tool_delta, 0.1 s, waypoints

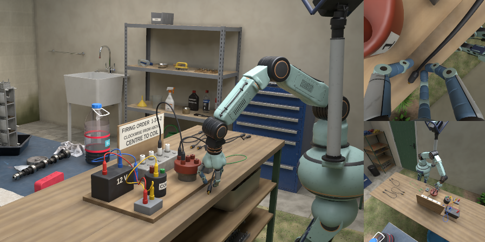R 152 618 1500, 6 97 24, 97 1 -25, 20, tips 0 -34 147, 9 5 147, -9 5 147. Base. Camera 1491, 1 24 97, 100 -3 0

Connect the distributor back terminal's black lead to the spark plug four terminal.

R500500500500501500493t500505500i496497500m505498500 B500500500
